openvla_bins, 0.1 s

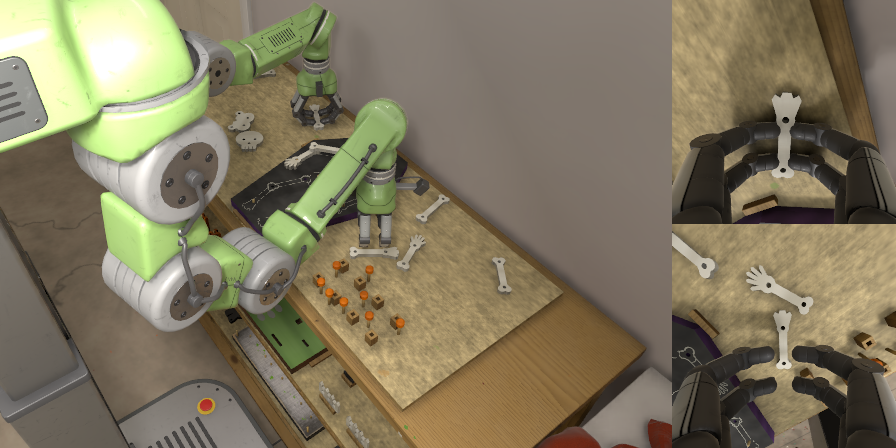R 68 19 1124, -2 69 72, 1 72 -69, 16, tips 18 -16 131, 18 16 130, -18 16 130, -18 -16 130. L -47 -250 1466, -1 69 72, 98 -12 13, 8, tips 18 13 129, 18 -11 129, -18 -12 129, -18 12 130. Base. Camera 893, 2 -69 -72

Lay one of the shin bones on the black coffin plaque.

128 128 128 128 128 128 33 128 128 128 128 128 128 128 128 128 128 128 128 127 128 127 128 128 128 0 128 128 128 128 128 128 128 128 128 128 128 128 128 128 128
